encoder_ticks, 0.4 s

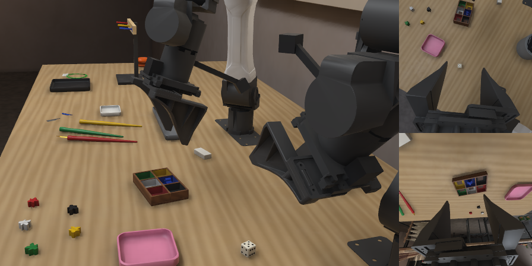R joints 49 7 101 58 103 40, 285 -56 103, 33 4 -94, -14 99 -1, 75. L joints -16 -38 137 76 51 87, 217 200 156, 24 -58 -78, -96 -24 -12, 75. Camera 482 686 378, -29 -90 -34, -95 30 2
2605,2125,3197,2705,3217,2498,75,1862,1619,3602,2917,2634,3036,75

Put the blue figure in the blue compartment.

2605,2070,3199,2751,3217,2500,75,1862,1619,3602,2917,2634,3036,75
